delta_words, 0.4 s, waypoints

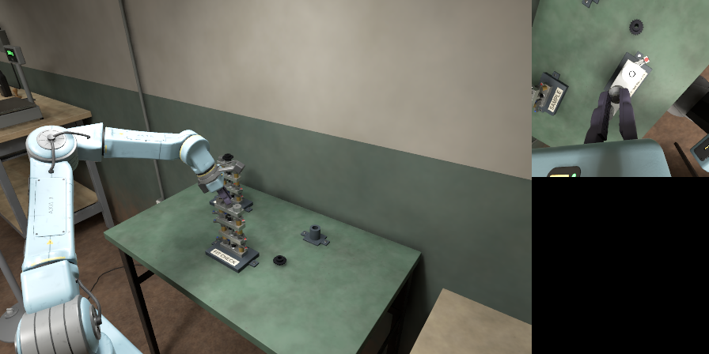R -143 555 911, 42 91 4, 8 0 -100, 14. Base. Camera 767, -2 47 88, 100 5 0

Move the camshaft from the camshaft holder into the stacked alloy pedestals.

R left 3 up 7 near 3 open 28 B500500500
